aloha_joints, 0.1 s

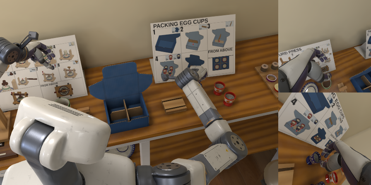R joints 44 43 -38 79 11 -67 42, 694 -446 97, 14 -33 -94, 91 -33 25, 16, tips 15 31 124, 23 62 126, 6 63 126, -10 40 66, -21 39 59. L joints 69 42 -46 96 60 -76 63, 657 169 314, 9 -49 -87, -98 -18 0, 50, tips 15 -14 125, 24 -79 126, 6 -79 125, -10 -40 66, -22 -40 60. Torso joints 682. Base. Camera -213 -158 1065, 67 -1 -74, -6 -100 -3
[1.203, 0.727, -0.808, 1.674, 1.045, -1.331, 1.091, 0.52, 0.015, -0.014, 0.125, 0.024, -0.079, 0.126, 0.006, -0.079, 0.125, -0.010, -0.040, 0.066, -0.022, -0.040, 0.060, 0.760, 0.750, -0.670, 1.382, 0.184, -1.165, 0.735, 0.17, 0.015, 0.031, 0.124, 0.023, 0.062, 0.126, 0.006, 0.063, 0.126, -0.010, 0.040, 0.066, -0.021, 0.039, 0.059, 0.682, 0.000, 0.000, 0.000]

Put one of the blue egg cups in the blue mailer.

[1.204, 0.726, -0.808, 1.674, 1.045, -1.331, 1.092, 0.52, 0.015, -0.014, 0.124, 0.024, -0.078, 0.125, 0.006, -0.079, 0.125, -0.010, -0.040, 0.067, -0.021, -0.039, 0.060, 0.745, 0.741, -0.672, 1.363, 0.169, -1.141, 0.746, 0.18, 0.015, 0.030, 0.124, 0.023, 0.063, 0.126, 0.006, 0.063, 0.126, -0.010, 0.040, 0.066, -0.021, 0.039, 0.059, 0.682, 0.000, 0.000, 0.000]
